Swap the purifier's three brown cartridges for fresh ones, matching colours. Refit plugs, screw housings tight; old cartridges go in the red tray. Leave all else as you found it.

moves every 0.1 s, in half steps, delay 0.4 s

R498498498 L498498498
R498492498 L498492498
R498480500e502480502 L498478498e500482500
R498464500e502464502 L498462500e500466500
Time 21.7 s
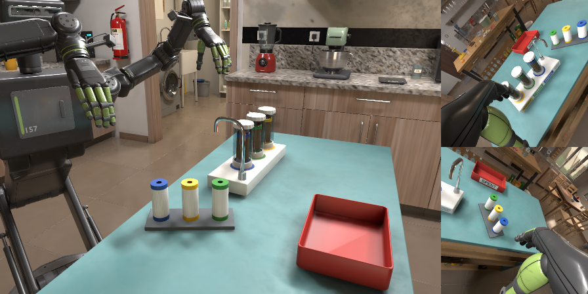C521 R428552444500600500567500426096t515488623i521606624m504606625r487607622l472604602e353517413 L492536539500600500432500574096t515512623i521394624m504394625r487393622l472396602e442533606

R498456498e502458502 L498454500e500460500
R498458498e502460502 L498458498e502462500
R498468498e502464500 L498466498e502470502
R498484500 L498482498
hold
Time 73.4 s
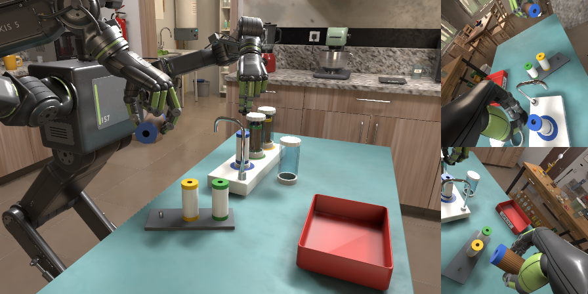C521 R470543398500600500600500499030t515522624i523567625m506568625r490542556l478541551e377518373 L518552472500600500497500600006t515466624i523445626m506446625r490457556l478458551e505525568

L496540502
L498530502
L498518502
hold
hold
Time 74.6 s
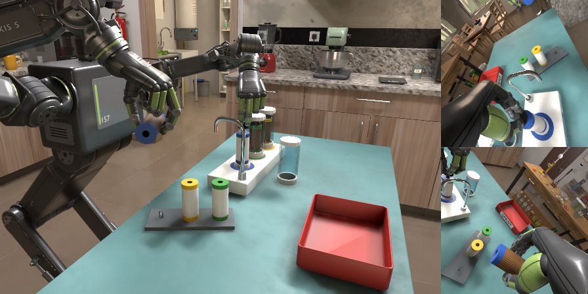C521 R470543398500600501600500499030t515522624i523567625m506568625r490542556l478541551e377518373 L518563472500600500497500600006t515467624i523445626m506446625r490457556l478458551e506530569

L498508502
L498510502
L498510502
L500514504t503485496m500503499
L500516504
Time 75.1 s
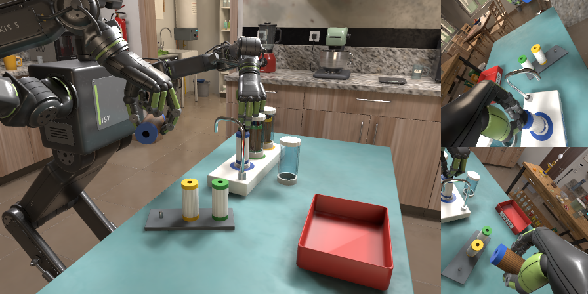C521 R470543398500600501600500499030t515522624i523567625m506568625r490542556l478541551e377518373 L518566472500600500497500600006t515467624i523445626m506446625r490457556l478458551e506530570

L500522504
Ri500492498m500491497r500501500 L500520504
L500498502500500500500
hold
L500498502500500500500
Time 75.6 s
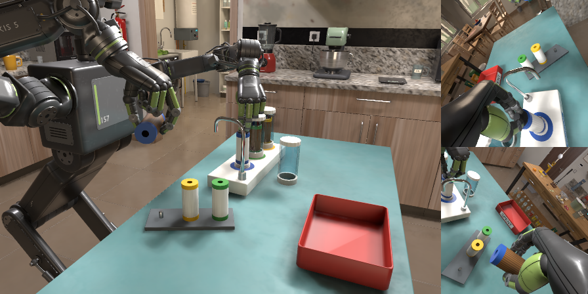C521 R470543398500600500600500499030t515522624i523567625m506568625r490542556l478541551e378518373 L518567472500600499497501600006t515467624i523446626m506447625r490457556l478458551e506531570

hold
hold
hold
L498498504502500500500t502490497i499508497m500502499
L498496504t500498500i500502500m500501500
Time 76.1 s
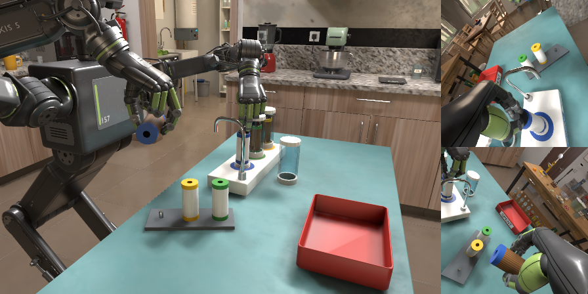C521 R470544398500600501600500499030t515522624i524567625m506567625r490543556l478541551e378518373 L518567472500600499497501600006t515467624i523446626m506447625r490457556l478458551e506531570

L498496502t500502500i500498500m500498500
L498494502t500504500i500497500m500496500
L498482502t500506499i499492499m500491499r500500501l500500501
Rt502515497 L502468502498498500500t500517499i499478498m500478499r500502504l500502504
L520462498500492500500t500526500i500471499m500470500r500501503l500501503
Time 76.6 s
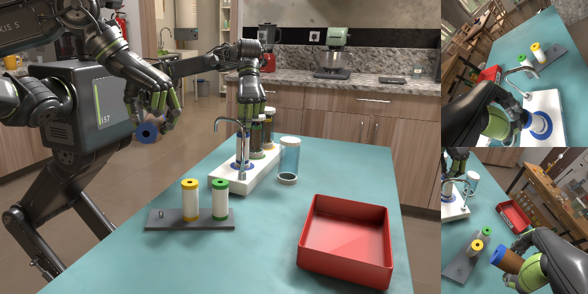C521 R470543398500600501600500499030t515522624i524567625m506567625r490543556l478541551e377518373 L518567472500600500497500600007t515468625i524445626m506446626r490457556l478458551e506531570

L542466496500484500500t500523500i500473500m500473500r500502506l501502505
L566486492500476500500m500484500r500500504l500500503
L586508492500470500500r500500504l500500503e505496473
L592518491500468500500r500500502l500500502e505496471
L590516491500470498500r500500502
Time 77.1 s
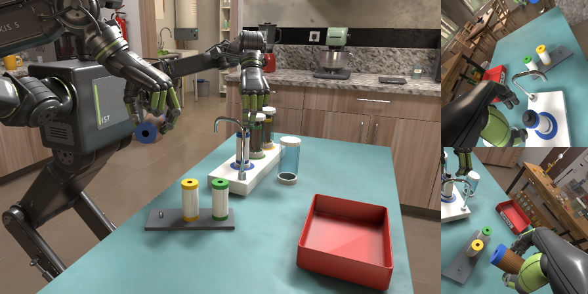C521 R470543399500600500600500499030t515522624i524567625m506567625r490543556l478541551e377518373 L521560472500600500492500600055t515489625i524419625m506419625r490458559l478459554e506528569

L574520493500474498500r500500502
L556526495500480498500l501500501
L532526497500488498500r500501501
L512524501
L502514504l500501501
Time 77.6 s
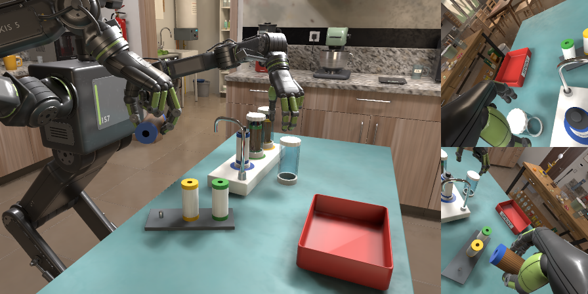C521 R470543398500600500600500499030t515522624i524567625m506567625r490543556l478541551e377518373 L544563469500600500466499594075t515498624i523409625m506409625r490459564l478460558e507527561

L498504504498498500500
L498498502
L498498502500500500500
Lt500494500i500505500m500505500l501500500
L498504502
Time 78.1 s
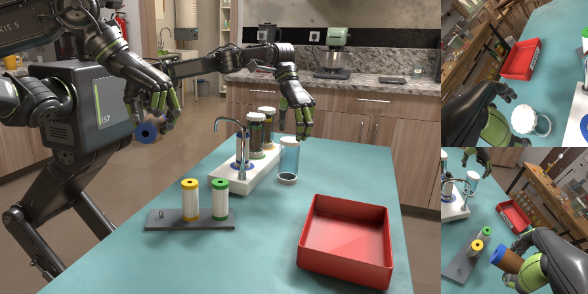C521 R470543398500600501600500499030t515522624i524567625m506567625r490543556l478541551e377518373 L550569468500600500459500591075t515498624i523409625m506409625r490460566l478461559e508530558

L498512502t500494500i500505500m500505500
L498518502t500495500i500505500m500505500
L498520502t500495500i500505500m500505500
L498518502t500495500i500505500m500505500
L498514502t500496500i500505500m501505500
L498508502t500496500i500505500m501505500
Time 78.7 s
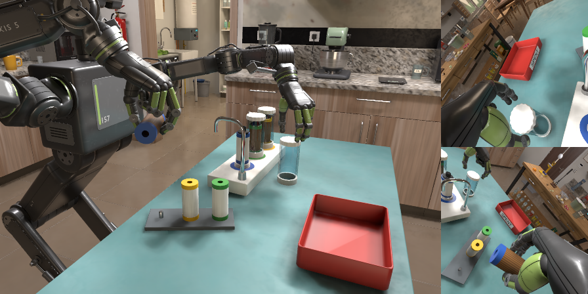C521 R470543398500600501600500499030t515522624i524567625m506567625r490543556l478541551e377518373 L550571468500600500459500591064t515493624i523414625m506413625r490460566l479461560e508531558

L498502504i500501500m500501500
Lt501488499i500504499m500504499r500500498l500500498
Lt502480497i499508499m499508498r500500497
Lt502478497i499510499m500510498l501500497
L500498502500498500500t502478496i499512499m500511498r500500497
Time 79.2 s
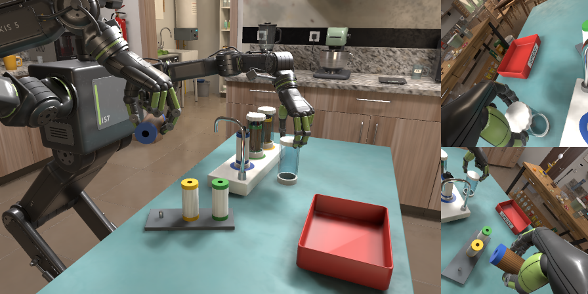C521 R470543398500600501600500499030t515522624i524567625m506567625r490543556l478541551e377518373 L550575468500600500459500591053t515488624i524420625m506420625r490460566l479461560e509533558

L500484502500492500500t501478496r500500497l501499497
L498466500500484500500m500511498e494472501
L498440500500472498500r500500497l500500498
L498420502500462500500l500500498
L496410502500456500500r500499497l500500498
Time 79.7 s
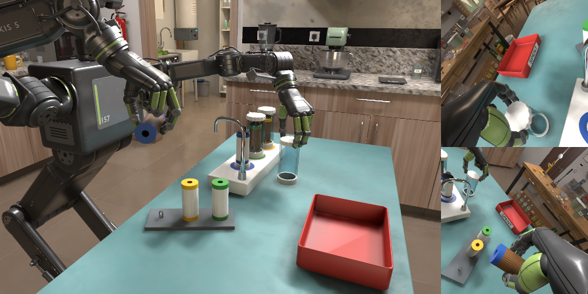C521 R470543398500600501600500499030t515522624i524567625m506567625r490543556l478541551e377518373 L550575468500600500457500590050t515486624i524420625m506420625r490460562l479461556e509533559

L496408502500452500500
L496408500500452500500r500499498l500499498e479436472
L494412503500452500500e477436466
L484420504502452500500
L476432504502452500500r500498499l500499499
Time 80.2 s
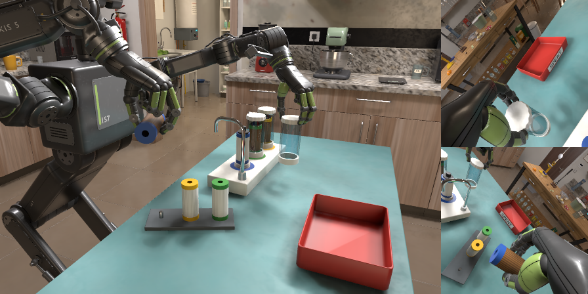C521 R470543398500600500600500499030t515522624i524567625m506567625r490543556l478541551e377518373 L550557468500600500431500572050t515486624i524420625m506420625r490460558l479460553e506522557

L467444507500452500500
L459458508500452500500
L449468509502452500500
L443476512502452500500e474462476
L435486512500452500500e472464479
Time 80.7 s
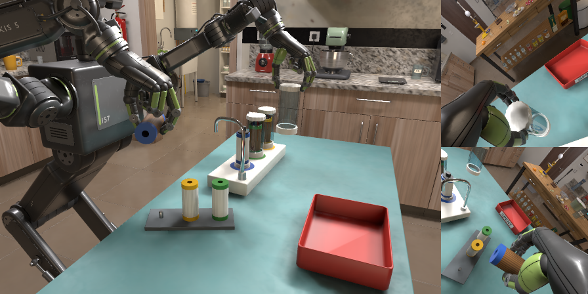C521 R470543398500600501600500499030t515522624i524567625m506567625r490543556l478541551e377518373 L547536468500600500406500534050t515486624i524420625m506420625r490458556l478459551e500506549

L429494511500452500500e474470478
L429498511500454502500e474470476
L435498510500460502500e466464477
L451498511500470502500e466468481
L469498509502480500500e477478486
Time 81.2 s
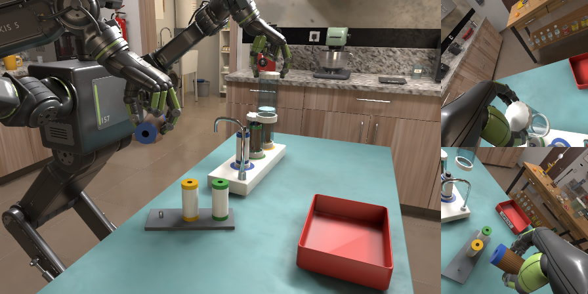C521 R470544398500600501600500499030t515522624i524567625m506567625r490543556l478541551e377518373 L531530470501600500401501488050t515486624i524420625m506420625r490457556l478458551e493496544

L484498506500490500500e489490491
L494498503
L498498504500500502500
hold
L498500502
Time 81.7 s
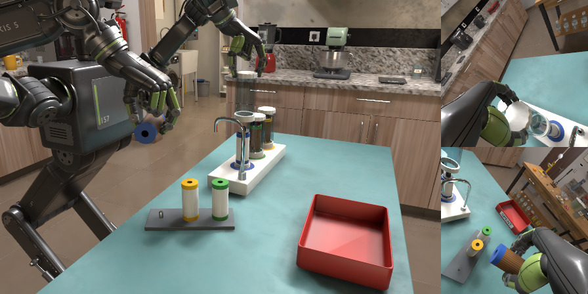C521 R470543398500600501600500499030t515522624i524567625m506567625r490543556l478541551e378518373 L518530472501600500409501460050t515486624i524420625m506420625r490457556l478458551e485488539

L500510502498500500500e496496500
L504524504496500500500e494492505
L503540506e503500506
L501552506e512512503
L500560504e516516498
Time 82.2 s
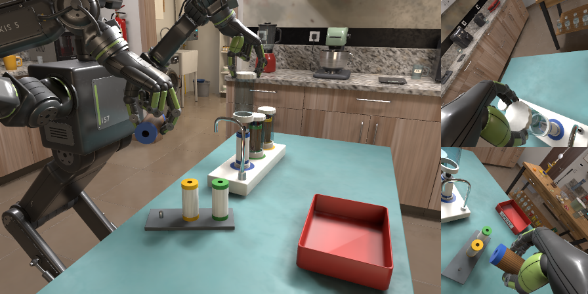C521 R470543398500600501600500499030t515522624i524567625m506567625r490543556l478541551e378518373 L518531472500600500409500459050t515486624i524420625m506420625r490457556l478458551e485488539

L500560502
L498560502
L498558504
L498554504
L498546504
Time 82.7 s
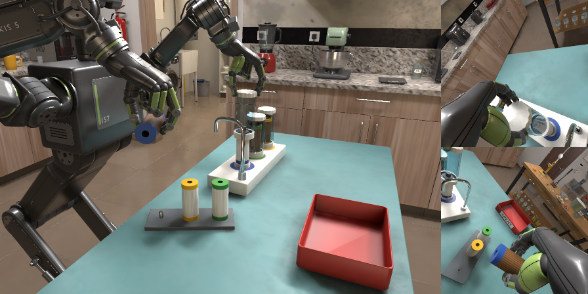C521 R470543398500600501600500499030t515522624i524567625m506567625r490543556l478541551e378518373 L519544472500600499409499459050t515486624i524420625m506420625r490457556l478458551e486489540

L498532504
L498518502
L498512502
L498510502
L498506504
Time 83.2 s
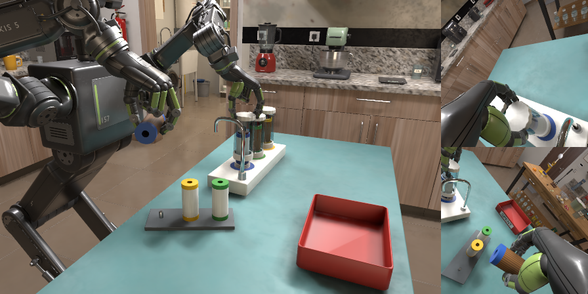C521 R470543398500600501600500499030t515522624i524567625m506567625r490543556l478541551e377518373 L518559473499600499409499459050t515486624i524420625m506420625r490457556l478458551e491494539

hold
hold
L500504504500502502500
L500504504500522502500
L500506504500546500500
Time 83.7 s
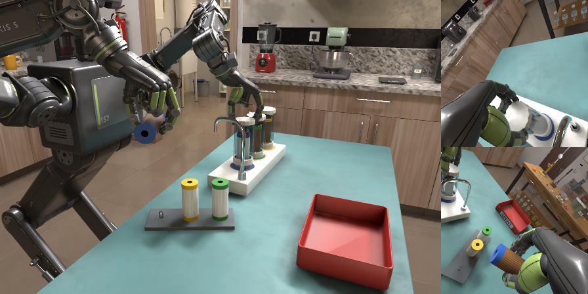C521 R470543398500600501600500499030t515522624i524567625m506567625r490543556l478541551e377518373 L518562472500600498409499459050t515486624i524420625m506421625r490457556l478458551e492495538

L499506506500568500500
L503502506498584498500
L502504504498592500500
L502504504498594500500
L500502504498586498500
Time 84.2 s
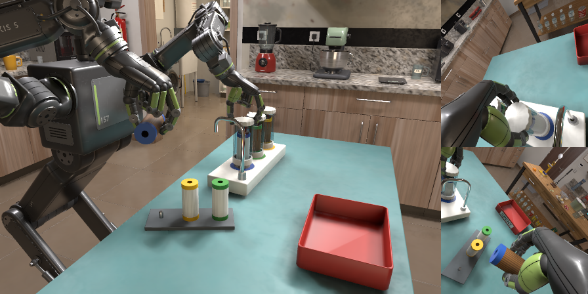C521 R470543398500600501600500499030t515522624i524567625m506567625r490543556l478541551e378518373 L518562472499600499402499482050t515487624i524422625m506422625r490457556l478458551e493496543

L501502506500574498500
L500504504500548498500
hold
L501502506500504500500
hold
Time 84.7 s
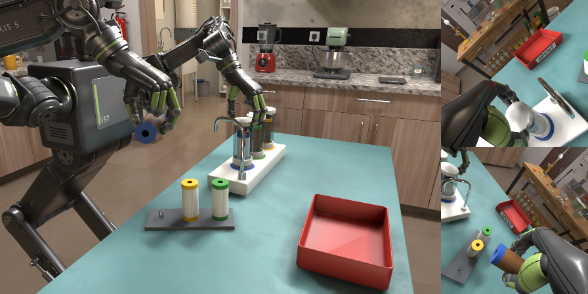C521 R470543399500600501600500499030t515522624i524567625m506567625r490543556l478541551e378518373 L518562472499600499419500559050t516487624i524422625m506422625r490457556l478458551e498506564

hold
L500502504502500502500t499479497i499509499m500507499
L500502504504500504500t499491500i499504500m500503500e497492492
L498502502504500504500t500501500i500499500m500499500
L498502502504500504500t500503500i500497500m500497500
L496500502506500503500t500504500i500495500m500496500
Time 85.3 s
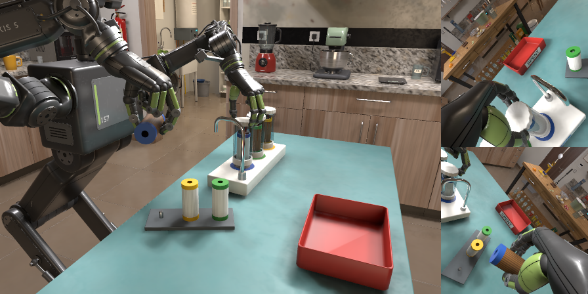C521 R470543398500600501600500499030t515522624i524567625m506567625r490543556l478541551e377518373 L518562472500600499429501570050t517487624i524421625m506422625r490457556l478458551e499510568

L498498502506500503500t500507500i500492500m500492500r500500503l500501503
L507502491504502504500t499505500i500494500r500501504
L519506484502502504500t499502500i500497500m500496500r500502507l501502506
L532504495l501501503
L541500508r499500503
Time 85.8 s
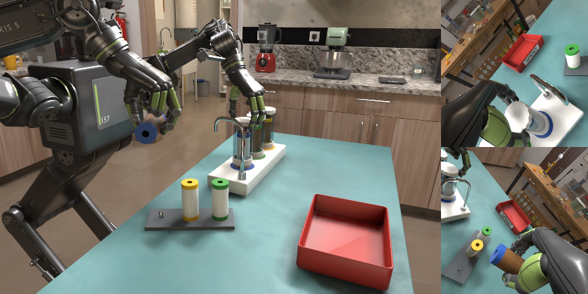C521 R470543398500600501600500499030t515522624i524567625m506567625r490543556l478541551e378518373 L518563472497600503429495570056t516490624i524418625m506419625r490457556l478458551e499509566

L545500504t498491500r500500502l500500502
L545500488t498488500r500500502
L535498470t502487501
L520498458t505488501r500500502l500500502
L500498454t508490501e502492458
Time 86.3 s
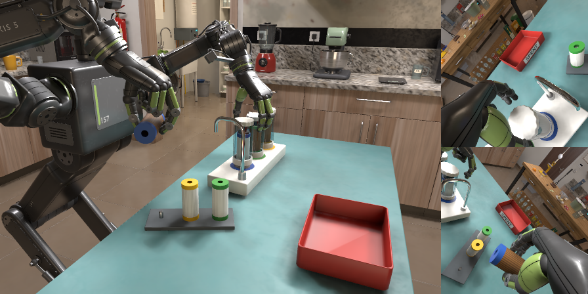C521 R470543399500600500600500499030t515522624i524567625m506567625r490543556l478541551e378518373 L523564471494600506429491570075t516503624i524412626m506413625r490459563l479460556e501511563

L482500456t510494501e498488460
L467500467t511500501
L458500480t510505501
L454502498t507509500
Rt500515497 L455502514t504511500
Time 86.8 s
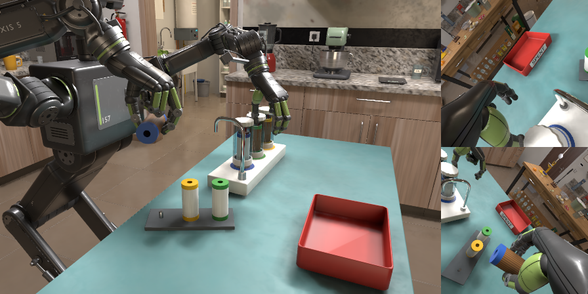C521 R471544399500600500600500499030t515522624i524567625m506567625r490543556l478541551e378518373 L532564464494600506430492571060t508487624i524412626m506413625r490459566l478461559e503512555

L465500532t500513500
L476500542t496512500
L492500547t493510499
L511498547t491507499
L526498540t489503499e497504532
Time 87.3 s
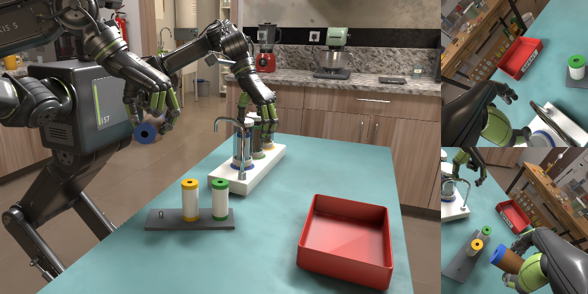C521 R470543398500600501600500499030t515522624i524567625m506567625r490543556l478541551e377518373 L521564459494600506430492571058t523485624i524412626m506413625r490459566l478461559e502509552

L537498529t489498500
L543498512t490494500
L546498494t493491500
L536498476t498491500
L523498464t503491501
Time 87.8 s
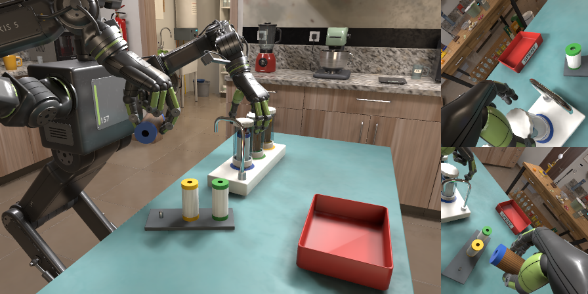C521 R470543399500600500600500499030t515522624i524567625m506567625r490543556l478541551e378518373 L520565470494600506429492570075t520502624i524412626m506413625r490459566l478461559e501510562

L506498457t506493501
L490498457t509494502
L472498464t512497501e497488466
L458500476t513501501
L451502491t513507501
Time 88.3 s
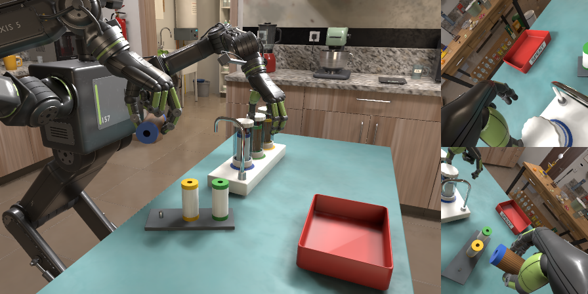C521 R470543399500600500600500499030t515522624i524567625m506567625r490543556l478541551e378518373 L531565467494600506430492571069t505496623i524412626m506413625r490459566l478461559e502512558

L451502509t509513501
L460502528t504514500
L474502541t499513500
L488500547t496510499
L505500548t493507500
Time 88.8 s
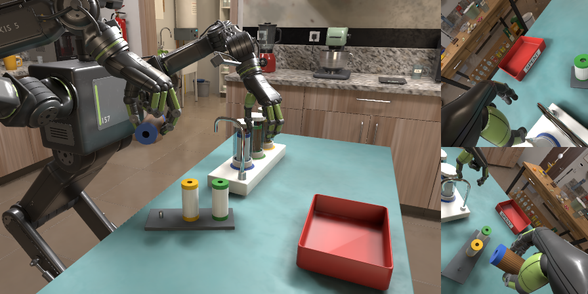C521 R470544398500600501600500499030t515522624i524567625m506567625r490543556l478541551e377518373 L525565458494600506430492571055t517482624i524412626m506413625r490459566l478461559e502510551

L522500540t491503500e497504532
L533500531t490499500
L540498516t490494500
L544498500t492491500
L540498482t497489500
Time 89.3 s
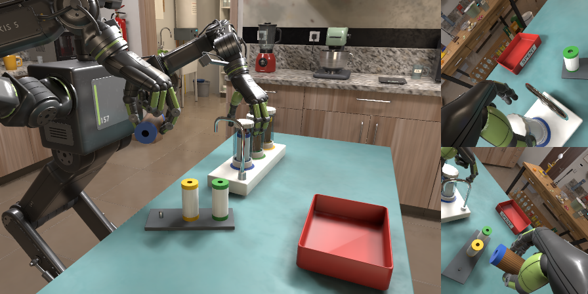C521 R470543399500600500600500499030t515522624i524567625m506567625r490543556l478541551e378518374 L519565467494600505429492570072t524500624i524412626m506413625r490459566l478461559e501510560

L533498471500496500500t501489501
Rt502515497 L538496474500466498500t505490501
L536494480498436496500t507492501e492472442
L504492476497422494500t507496500e481456429
L465492471499420492500t503502500
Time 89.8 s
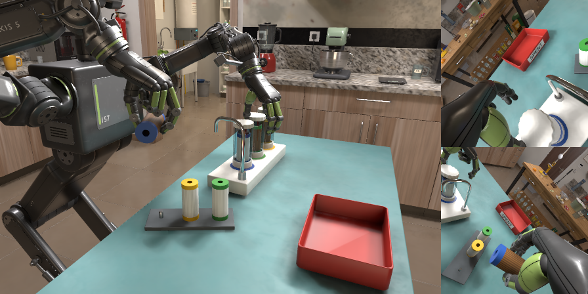C521 R470543399500600500600500499030t515522624i524567625m506567625r490543556l478541551e378518373 L529566470494600506429492570072t508499623i524412626m506413625r490459566l478461559e502512561

L441492490501420492500t502504500
L432494521501420494500t500504500
L435494552501420494500e469462471
L442494568501426494500e473466487
L464496548502454498500e485480493
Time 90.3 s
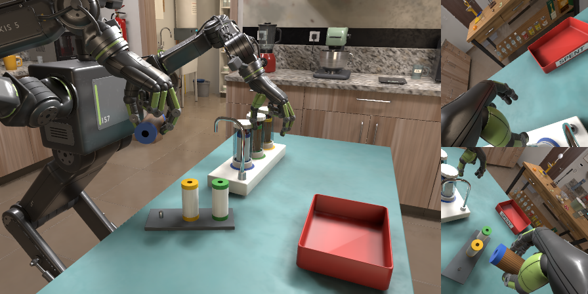C521 R470543398500600501600500499030t516522624i524567625m506567625r490543556l478541551e377518373 L532565462495600501403495524062t515490624i524412626m506413625r490459566l478461559e499505544

L488498519
L498500504500496502500
L500500502
hold
Lt500494500i500504500m500505500
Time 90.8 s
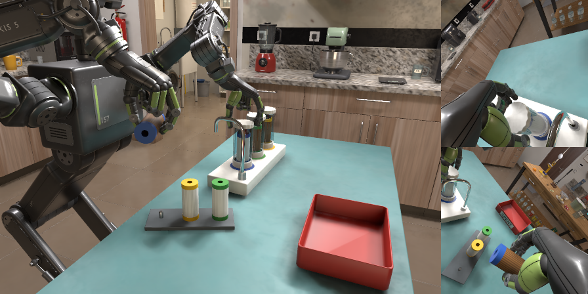C521 R470543399500600500600500499030t516522624i524567625m506567625r490543556l478541551e378518373 L517564472501600500408501460066t515494624i524412626m506413625r490459566l478461559e492496537

L498498500
L500498498t500494500i500504500m500505500
L500500498t500495500i500505500m500505500
Lt500496500i500505500m500505500
Lt500496500i500505500m501500500
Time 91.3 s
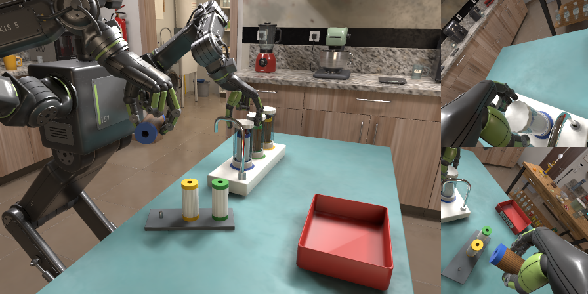C521 R470543398500600501600500499030t516522624i524567625m506567625r490543556l478541551e377518373 L517564472500600500409500459064t515493624i524413626m506414625r490459566l478461559e492496537

Lt500495500i499503500m500503500
Lt501481497i499508499m500509498r500500497l501500498
Lt502469493i498515498m500516496
Lt503467491i498517497m500517495r500500497l501500497
L498498502500504500500t503466491i498519497m500519495r500500497
L500498502500524500500r500500497l500500498
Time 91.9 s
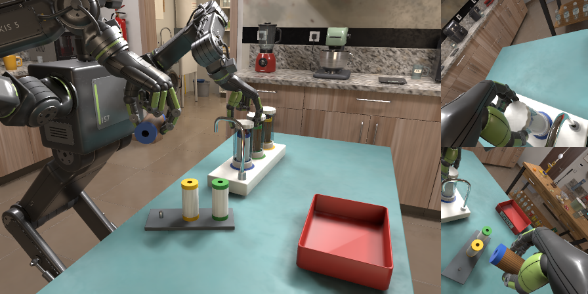C521 R470543398500600501600500499030t516522624i524567625m506567625r490543556l478541551e377518373 L517564472500600500409500459053t515486624i524419626m506418625r490459566l478461559e492496536

L500498502500544500500r500500497l500500498
L498498504498558500500r500500497l500499498
L498498504498564500500e510510561
Rt500515497 L500498504498562500500r500499497l500499498
L500498502498558500500
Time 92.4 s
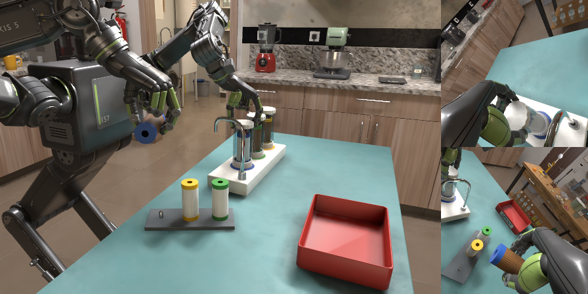C521 R470543398500600501600500499030t516522624i524567625m506567625r490543556l478541551e377518373 L517564472500600500406500466049t515484624i524420625m506419625r490459562l479460556e493496538

L500498502500552498500
L500498504500544498500t503465490r499499498l500499498e506516540
L500498504498540500500
L500498502498538500500
L500498502498536500500
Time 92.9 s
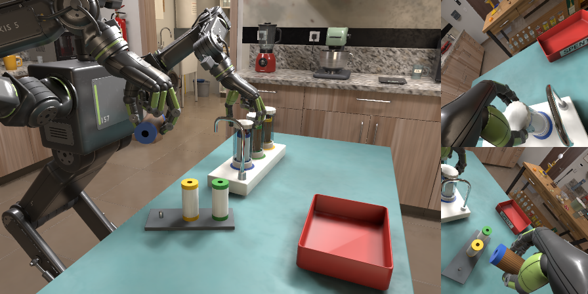C521 R470543398500600501600500499030t515522624i524567625m506567625r490543556l478541551e377518373 L517564472499600500402499522049t515485624i524421626m506420625r490459558l479459553e496500554

L500498502498536500500
L502498502500536500500e502516524
L500498502500536500500
L500498502498536498500
L500498502498536500500t499465490i499517497m500516496r500499500
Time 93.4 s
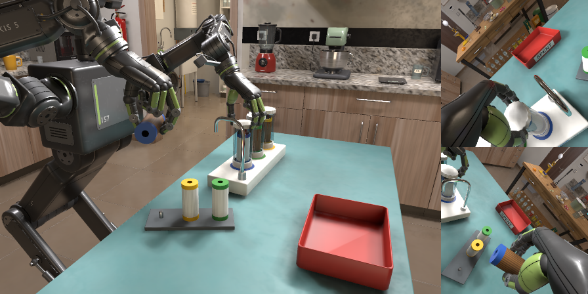C521 R470543398500600501600500499030t515522624i524567625m506567625r490543556l478541551e377518373 L517565472500600500418500557049t515485624i524421626m506420625r490458556l478458551e498506563

L500498502498538500500
L500498500498538500500
L500498502498538498500t496465490e505518512
L498496502498536498500
L500496500500528500500t494465490m501515496
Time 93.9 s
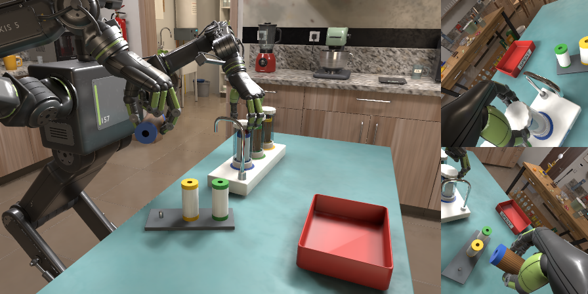C521 R470543399500600501600500499030t515522624i524567625m506567625r490543556l478541551e378518373 L517565472500600500442500581049t519485624i524421626m505421625r490458556l478458551e499511569

L498498500500520500500
L498496500498516500500t490465490
L498496500498516500500t488465490m502514496
L496496500498516500500t486465490
L500498502500496500500
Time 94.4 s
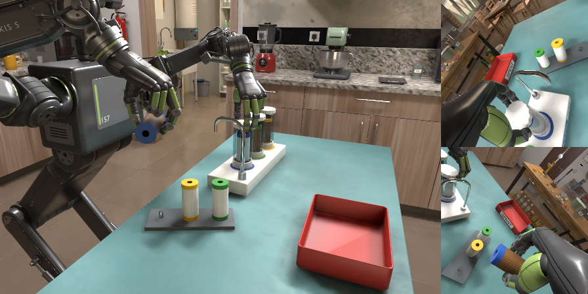C521 R470543398500600500600500499030t515522624i524567625m506567625r490543556l478541551e378518373 L518565472500600500469500595049t522485624i523420626m504422625r490457556l478458551e501516571

Lt485465489
hold
hold
Lt486465489i499516497m502515496
R502502496 Lt493479496i500510499m501509498
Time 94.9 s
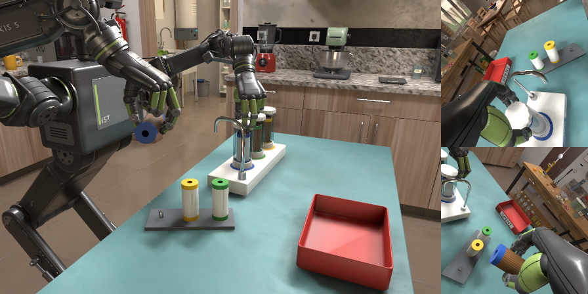C521 R470543398500600501600500499030t515522624i524567625m506567625r490543556l478541551e377518373 L517565472499600500475500597048t522485624i524421625m505422625r490457556l478458551e502518571

R502508484500502498500 Lt498496500i500502500m500502500
R505518463500504496500 L502496502t500502500i500498500m500498500
R509530443500506496500 Lt499503500i499496500m500496500
R509540427499508494500 Lt497508500i499492500m500492500r500501501l500501501
R510544419497510494500 Lt495514499i499487500m501488500r500503503
R510546415497510494500 L498492504500502500500t494511499i500492500m501492500r500502506l501502505
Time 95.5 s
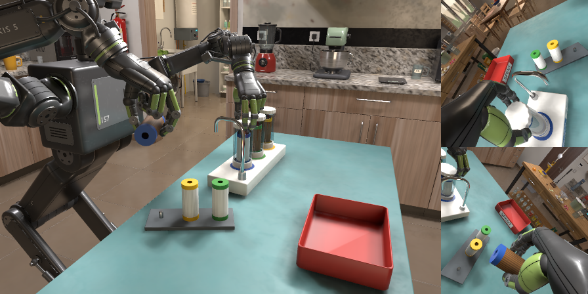C521 R470544397501600500600499499030t515522624i524567625m506567625r490543556l478541551e377519373 L518564472500600500473500596050t522486625i525421626m505421625r490457556l478458551e501517571

R510544415497510492500 L498476504500506500500t496504500r500501504l501501503
R510544415497510492500e494520497 L498462500500516500500r500500503l500501503
R512546414499510492500e500512498 L497452494500528500500r500500502l500501504
R512546412499510492500e504512498 L499450488500536500500t500498500r500500502
R512546414497510492500e512518495 L500458480498542500500r500500502l501500503
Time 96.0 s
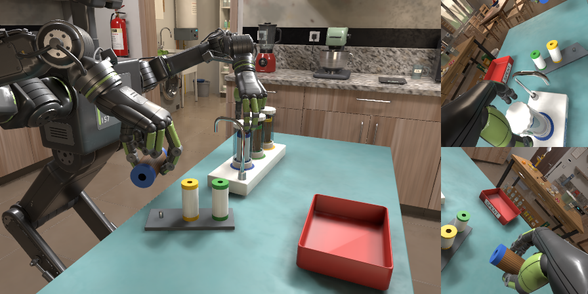C521 R474556376505600500599495491030t515522624i524567625m506567625r490543556l478541551e374528371 L518564472500600500475500597075t517499624i524408626m506409625r490460559l478460553e502518571

R512546414497510492500 L500464476498546500500r500500502
R512546414497510494500 L502474476500546500500r500500502
R512542416497510494500 L500476474500544500500r500500502l500500501
R511540423497508492500 L500478474498544498500e508502435
R508534433497508492500 L500478476498544498500e504500433
